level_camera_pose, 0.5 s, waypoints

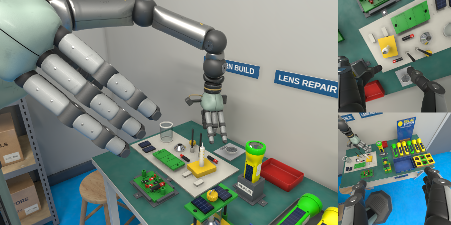R -74 103 272, 58 73 35, 48 3 -88, 126, tips 0 -75 145, 23 74 147, 0 74 147, -23 74 147. L 134 427 800, -5 100 -2, -18 2 98, 56, tips 0 38 145, 23 -100 131, 0 -36 147, -23 -99 133. Base. Camera 587, -1 41 91, 100 2 0
R481526318558573535548503412126t500500500i500500500m500500500r500500500 L534607450495600498482502598056t500500500i500500500m500500500r500500500 B500500500

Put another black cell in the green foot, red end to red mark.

R482526318 L541633455486599491447501585057i500497497r500496496
